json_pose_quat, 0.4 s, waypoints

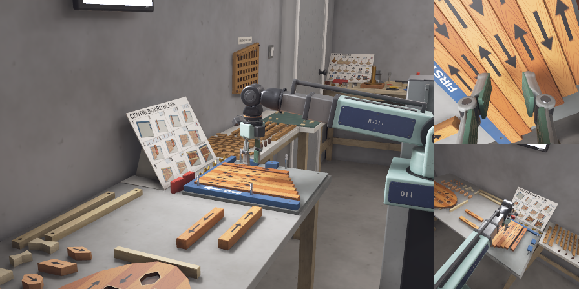R 94 -575 974, -1 0 -100, -88 48 1, 36. Base. Camera 1554 -31 1440, -88 -41 -26, -42 91 0
{"arm": {"position": [0.094, -0.575, 0.974], "rotation": [0.004, 0.512, -0.859, -0.001], "gripper": 0.036}, "base": [0.000, 0.000, 0.000]}

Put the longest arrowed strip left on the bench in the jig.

{"arm": {"position": [0.251, -0.529, 0.974], "rotation": [-0.002, 0.262, -0.965, 0.001]}}
